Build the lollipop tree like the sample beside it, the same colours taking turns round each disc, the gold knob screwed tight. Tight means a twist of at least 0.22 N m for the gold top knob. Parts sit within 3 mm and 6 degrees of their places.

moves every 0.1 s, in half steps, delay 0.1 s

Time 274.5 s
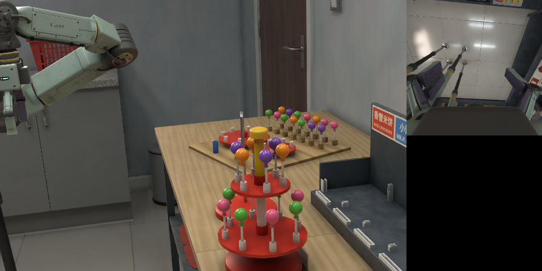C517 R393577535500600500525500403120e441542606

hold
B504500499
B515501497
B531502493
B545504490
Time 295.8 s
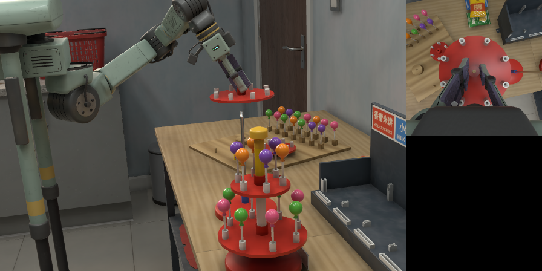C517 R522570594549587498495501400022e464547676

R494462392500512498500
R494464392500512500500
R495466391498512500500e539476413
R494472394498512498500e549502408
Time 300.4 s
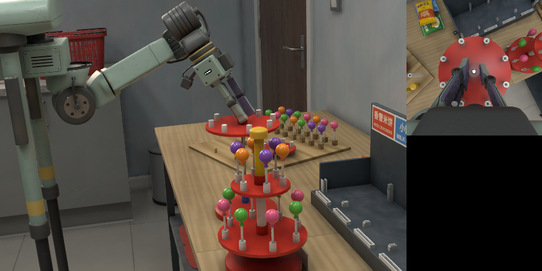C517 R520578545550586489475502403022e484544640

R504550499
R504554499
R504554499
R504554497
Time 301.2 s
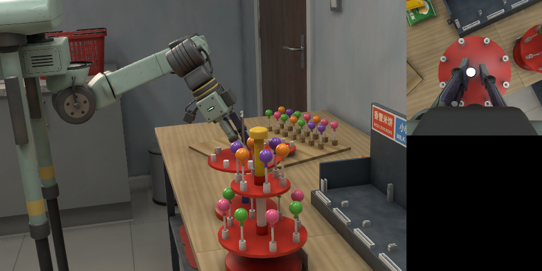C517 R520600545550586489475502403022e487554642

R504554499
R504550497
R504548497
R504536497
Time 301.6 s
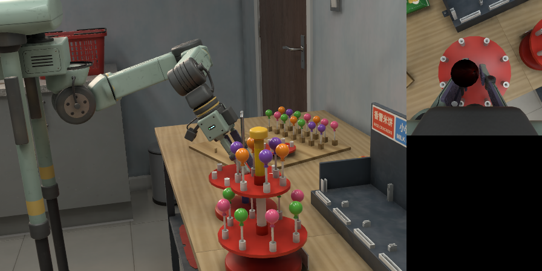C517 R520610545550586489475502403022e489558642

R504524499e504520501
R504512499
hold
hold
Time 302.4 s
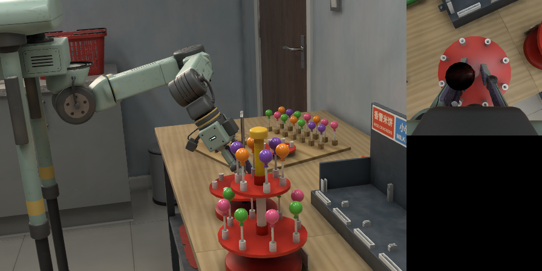C517 R520615545549586489475502403030e490562642

hold
hold
R496494503
R487478506
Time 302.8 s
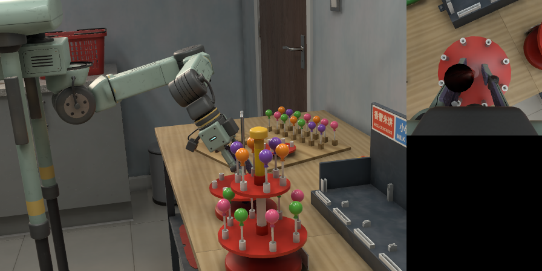C517 R520615545550586489475502403031e490562642

R477456508
R467442511
R474442530500498500500
R493450558
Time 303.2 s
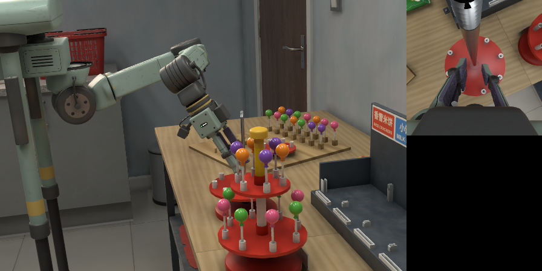C517 R515606547550586489475502403032e488557643

R509460586
R521470600500498502500e457508592
R526480601e455520592
R530486603500498500500
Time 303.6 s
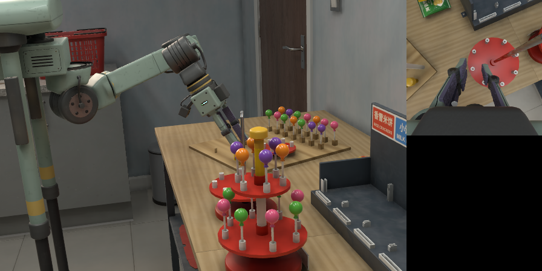C517 R517598565549586489476502403032e481555659

R532490602498498500500
R534494604
R534498602500496502500
R536502602
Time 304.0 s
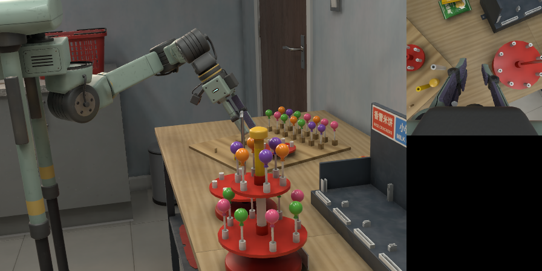C517 R523596584549586489477500403032e469560677

R536508600500498500500
R535516598500498500500e451542548
R531528586e457542539
R524542567500498500500
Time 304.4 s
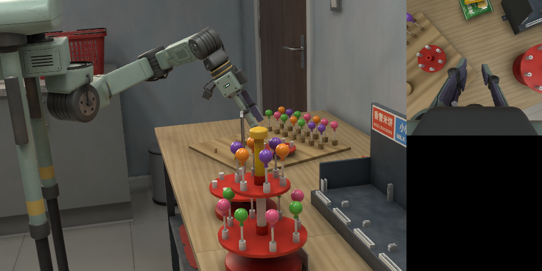C517 R531599608549587489479500402032e458567688

R514548540
R504544516
R500532502
R500514500
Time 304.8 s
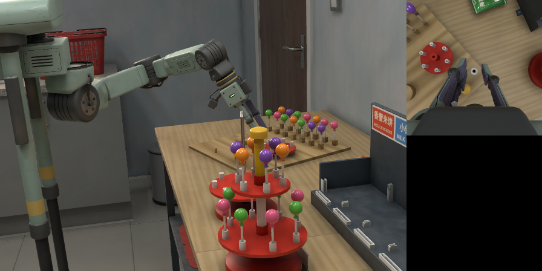C517 R534608615549587489479500402032e452574693

hold
hold
hold
R500516500
R500532500
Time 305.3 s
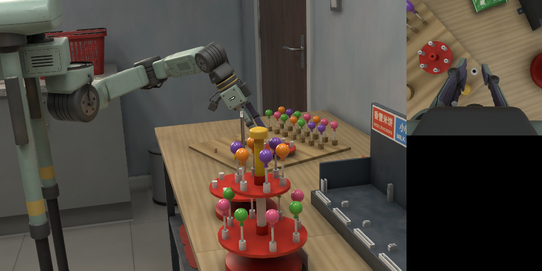C517 R534609615549587490479500402032e452575693

R500546500
R500548498
R500542500
R500534500
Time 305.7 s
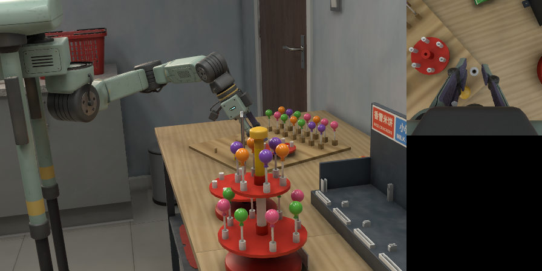C517 R534617615549587490479500402032e452579694

R500520500
hold
hold
R498500500
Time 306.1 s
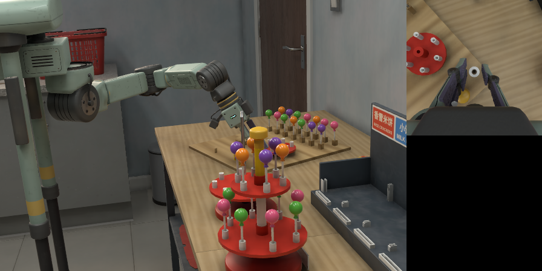C517 R534622615549587490479500402032e451581694

R500500500500500500476
R500500500
hold
hold
hold
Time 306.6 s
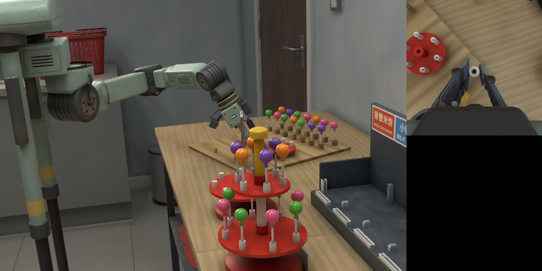C517 R534622615549587490479500402018e451581694

hold
hold
hold
R500498500
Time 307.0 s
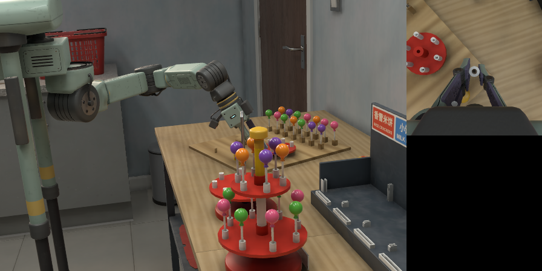C517 R534622615549587490479500402017e451581694

R500482500
R500460498
R498436490e511468492
R497420478e522464485
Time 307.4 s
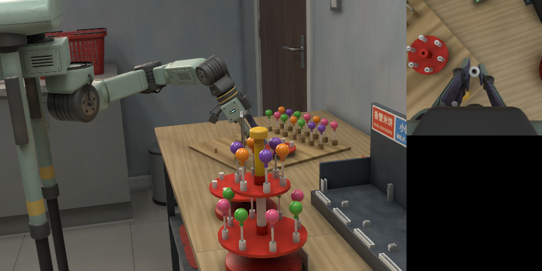C517 R533616615549587490479500402017e451579694

R493412465
R490412451
R489414439500502500500
R488418433
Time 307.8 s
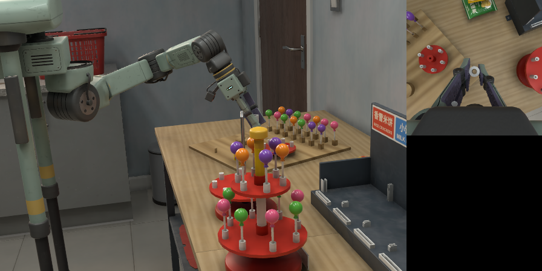C517 R532598606549587490479500402017e457569689

R487422429500502500500
R485424427
R485428425
R486430423500502500500
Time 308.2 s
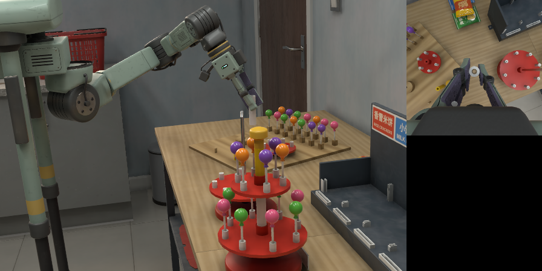C517 R529581591549587489478500402017e465556679

R486430419
R486432419
R483434418500502498500
R483436416e527462423
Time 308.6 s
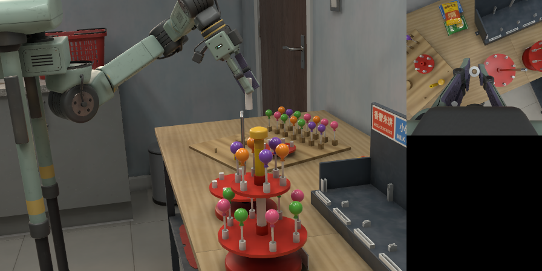C517 R526566574548587489477500403017e472544665

R483440414e538486415
R485446413498502500500e533486412
R485456413e520474416
R484468420500502500500e509470426
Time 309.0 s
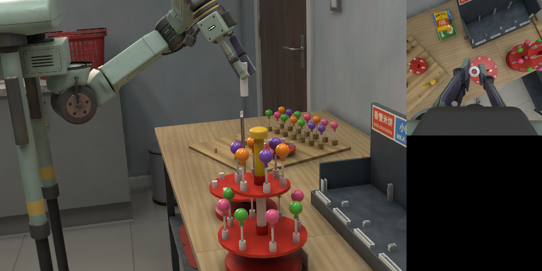C517 R522554556548587488476500403017e478538647

R487496443e507486452
R495524468e509506480
R498538488
R500538498
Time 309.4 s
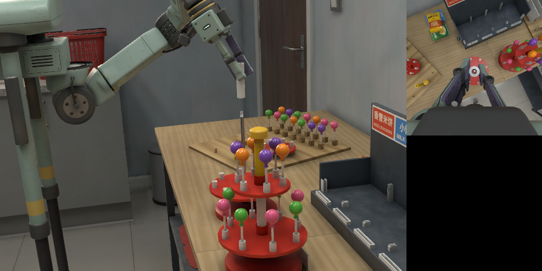C517 R520555545548587488475500403017e480535636

R500524500
hold
hold
hold
R500506500500500498500
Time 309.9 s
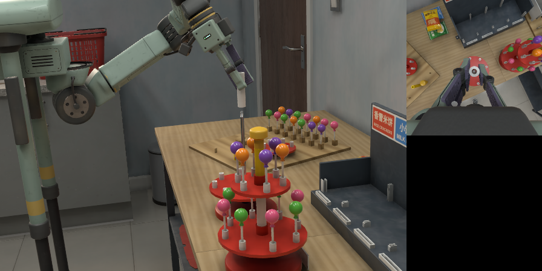C517 R520559545548587488475500403017e481537637

R500514500
R500520502
R500518502
R500510500
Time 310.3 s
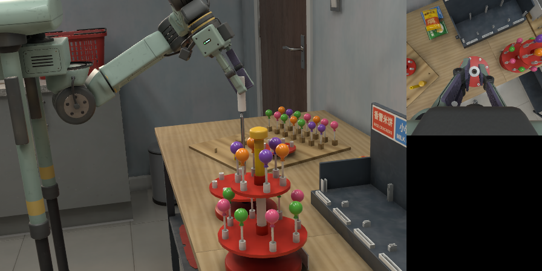C517 R520562545549586488475500403017e482538638

hold
hold
hold
R500520500498502500500
R500542500
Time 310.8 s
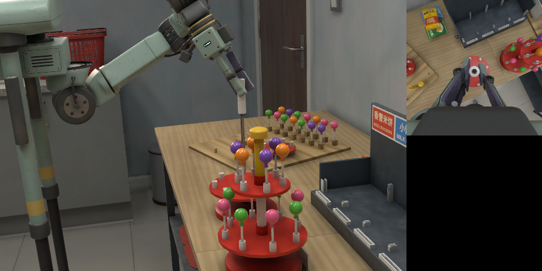C517 R520563545549586488475500403017e482538638

R500556500
R500560500
R500564500
R500566500
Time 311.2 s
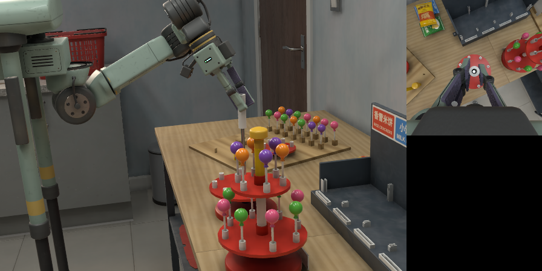C517 R520573545549586487475499403017e483543641

R500564500e511532508
R500564500e511532506
R500564500e509530507
R500562500e509528505
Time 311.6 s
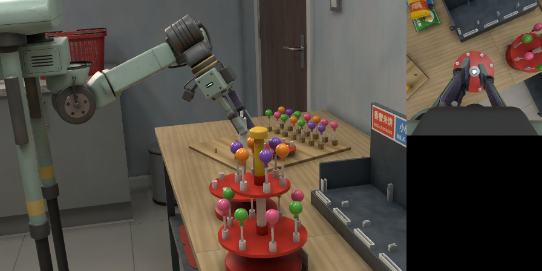C517 R520587545549586487475499403017e486549642

R500560500e509528505
R498556500
R500544500
R500528500
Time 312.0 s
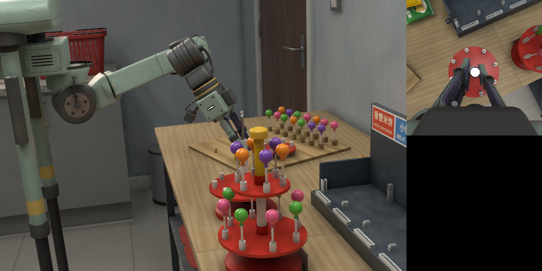C517 R520600545549586487475499403017e487555643

R500514500
hold
hold
R500508500500500502517
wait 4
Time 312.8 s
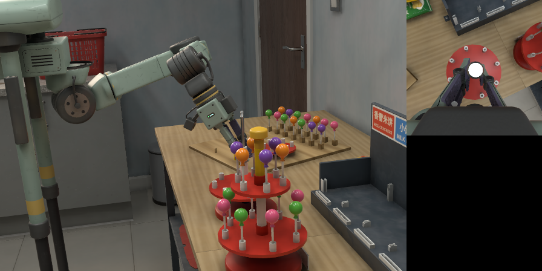C517 R520602545549586486475499403017e488556644

hold
hold
hold
R498494502
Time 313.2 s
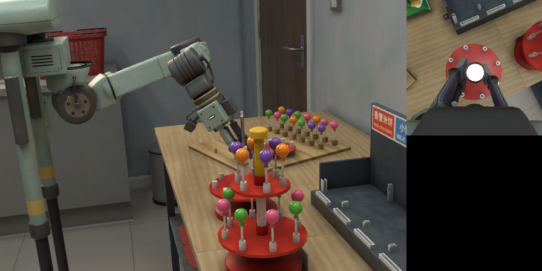C517 R520604545548586487475499403034e488557644

R490480503
R479462507
R469446511
R470442519500498500500
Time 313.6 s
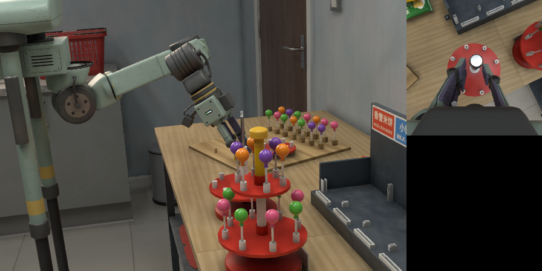C517 R517600546548586486475499403034e487554644

R481444545500494500500
R495450574500490500500e470486555
R507462598502486500500e465498572
R517474609502484502500
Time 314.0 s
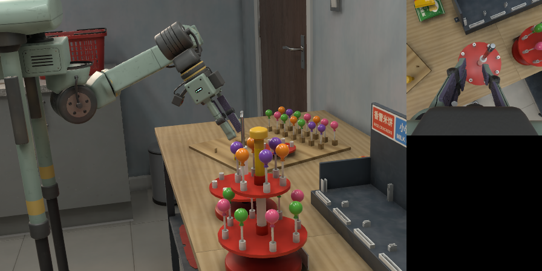C517 R513588555549586488478499402034e482549651

R525482613500484502500
R527488609500484500500
R529490609500484500500
R531494609502484500500
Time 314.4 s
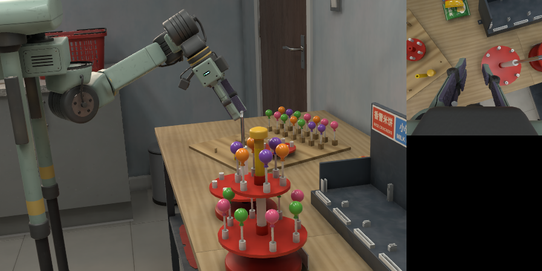C517 R518583578550586494489499401034e472551669

R533496610502484500500e453524560
R533498610502484500500
R533500610500484502500
R533502608500484502500
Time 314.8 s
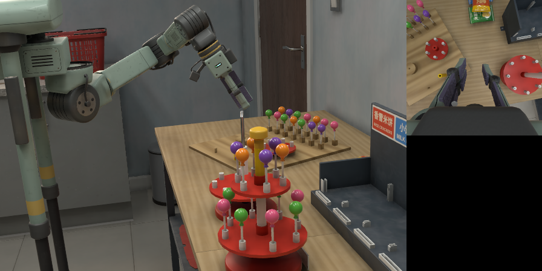C517 R524582601550586500501499400034e462556682

R533504608500484500500
R535504608502484500500
R535506608502484500500e464520528
R535508610502482500500e465520526
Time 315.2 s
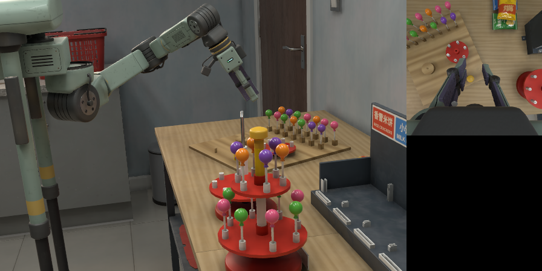C517 R531583624549587505512499401034e452560690

R535510610500482500500e467520523
R534510606500484500500e472516518
R537512608502484500500e476516516
R537516608502484500500
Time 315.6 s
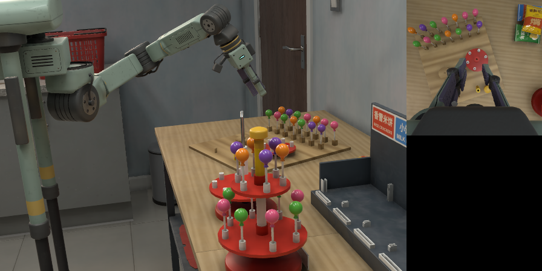C517 R539585647548587511524499403034e445564695

R536518606502484500500
R534520606500484498500
R537522608500484498500
R536526606502484500500
